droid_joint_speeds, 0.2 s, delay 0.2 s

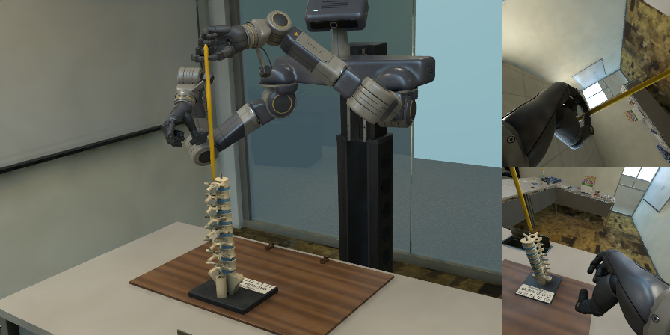R joints 42 66 -33 101 57 -100 40, 532 -209 371, 9 42 -90, 99 -8 6, 20, tips 17 23 107, 17 71 107, 6 44 74, -10 40 66, -21 39 60. L joints 11 107 -55 69 42 -63 -45, 674 13 639, 93 31 -17, -32 95 0, 0, tips 17 -35 106, 20 -54 108, 6 -45 62, -10 -43 56, -22 -42 51. Torso joints 556. Base. Camera 1765 1023 780, -75 -61 -27, -62 78 -6

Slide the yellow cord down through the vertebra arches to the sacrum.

[0.00, 0.00, 0.00, 0.00, 0.00, 0.00, 0.00, 0.79, 0.000, 0.000, 0.000, 0.000, 0.000, 0.000, 0.000, 0.000, 0.000, 0.000, 0.000, 0.000, 0.000, 0.000, 0.000, 0.00, 0.00, 0.01, 0.01, 0.01, -0.03, 0.01, 1.00, 0.000, 0.000, 0.000, 0.000, 0.000, 0.000, 0.000, 0.000, 0.000, 0.000, 0.000, 0.000, 0.000, 0.000, 0.000, 0.000, 0.000, 0.000, 0.00]
